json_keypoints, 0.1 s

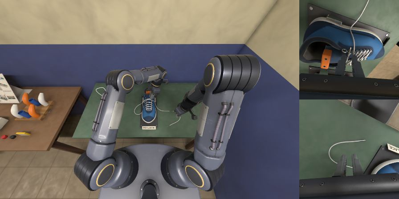R 385 -216 131, 2 10 -99, -46 88 8, 13. L 530 -13 172, -15 25 -96, -96 -25 9, 14. Base. Head 0 54. Camera 47 -1 802, 59 0 -81, 0 -100 0
{"right": {"points": [382.6, -227.7, 250.7, 392.7, -230.2, 130.1, 377.4, -201.1, 132.7]}, "left": {"points": [547.8, -42.4, 287.0, 513.6, -17.0, 173.5, 546.3, -8.5, 170.6]}, "base": [0.0, 0.0, 0.000], "head": [0.000, 0.942]}

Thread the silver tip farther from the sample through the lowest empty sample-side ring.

{"right": {"points": [398.1, -224.7, 265.6, 414.7, -223.9, 145.6, 392.9, -199.2, 147.3]}, "left": {"points": [546.5, -38.6, 301.6, 513.5, -13.5, 187.7, 546.4, -5.7, 185.0]}}
